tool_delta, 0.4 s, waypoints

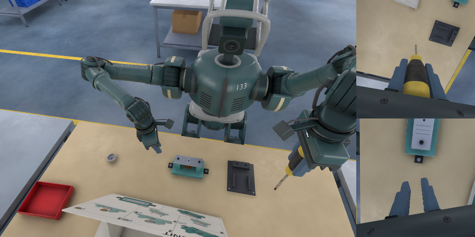R -82 666 454, 23 97 0, 15 -4 -99, 20. L 265 410 234, 0 100 0, 13 0 99, 29. Base. Camera 790, 0 74 67, 100 1 0

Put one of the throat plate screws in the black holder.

R565528539508474471500 L500500500500500501471 B500500500
